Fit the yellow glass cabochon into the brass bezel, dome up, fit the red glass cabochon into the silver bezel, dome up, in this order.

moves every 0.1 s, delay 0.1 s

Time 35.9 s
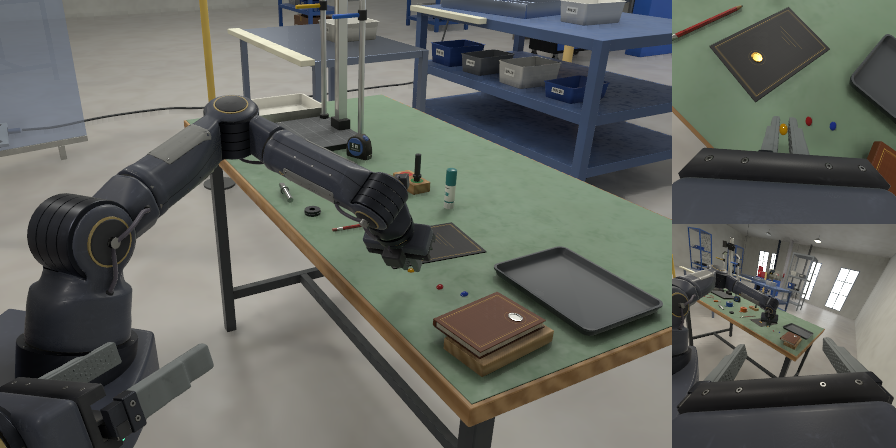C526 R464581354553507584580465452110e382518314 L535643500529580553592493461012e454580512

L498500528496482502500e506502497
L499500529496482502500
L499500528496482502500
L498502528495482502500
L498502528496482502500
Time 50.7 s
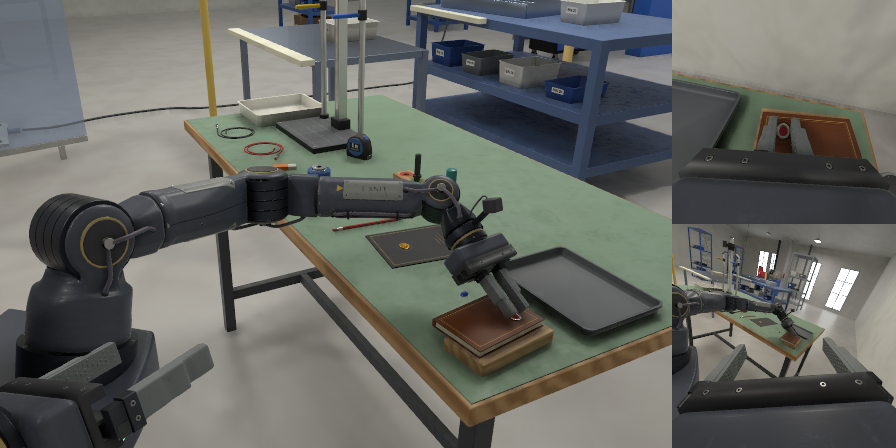C526 R464581354553507584580465452110e382518314 L574641458549554431418500442019e467609504

L489469498
L481458497e486474514
L472456496e479472518
L466460495e473474519
L468471495500501500500e477482515
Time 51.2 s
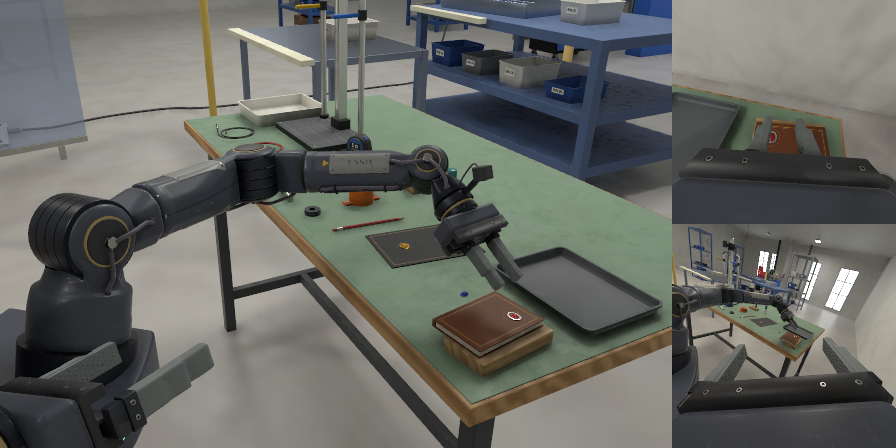C526 R464581354553507584580465452110e382518314 L566625457549554432419500442040e461599510

L476481496e482487510
L487491498
L495496499
hold
hold
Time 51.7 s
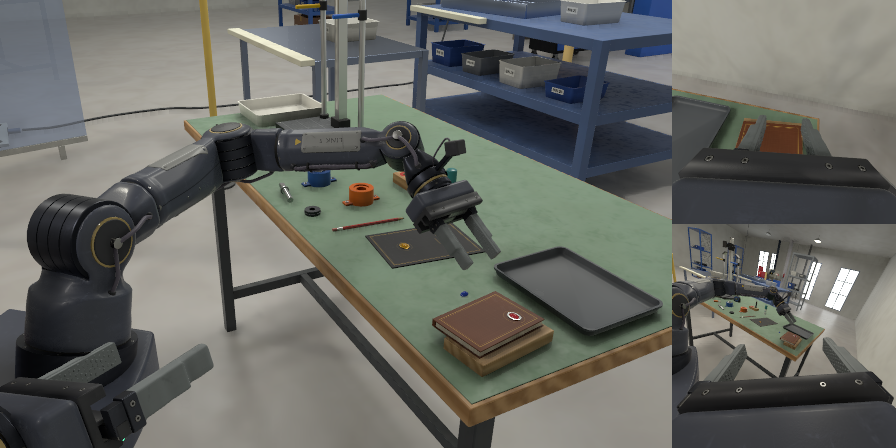C526 R464581354553507584581465452110e382518314 L556616455548555432418500442050e452593515

hold
hold
hold
hold
hold
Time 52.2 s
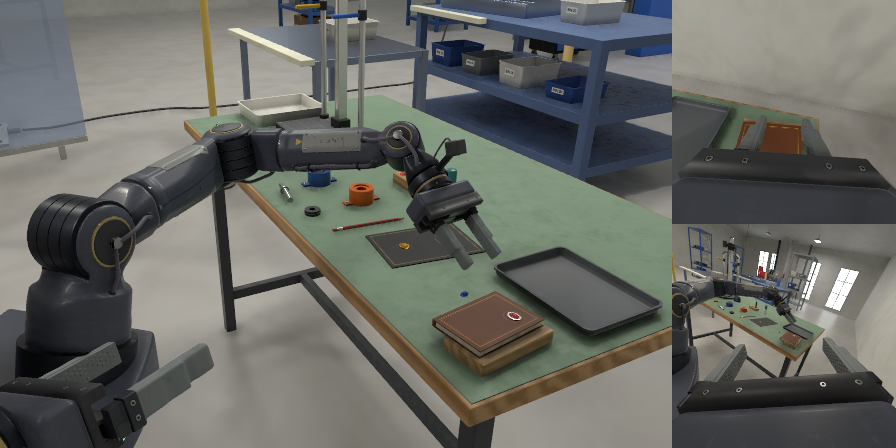C526 R464581354553507584580465452110e382518314 L556616455548554431418500443050e452593515

hold
hold
hold
hold
hold
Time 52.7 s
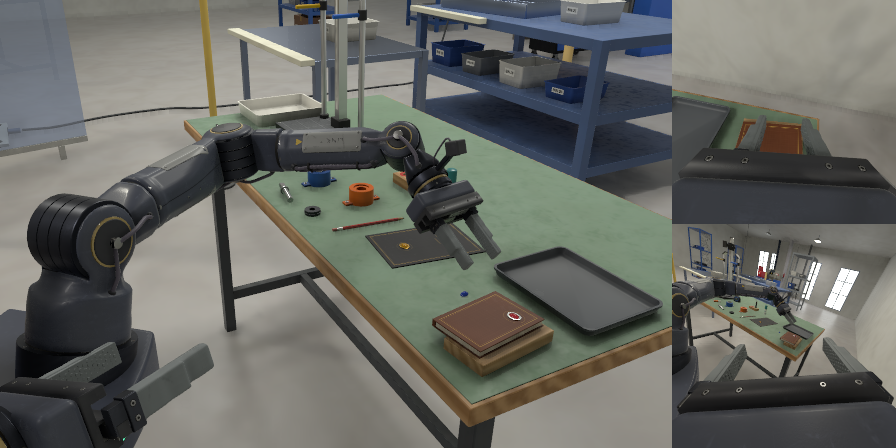C526 R464581354553507584580465452110e381518314 L556616455548554431418500443050e453593515

done
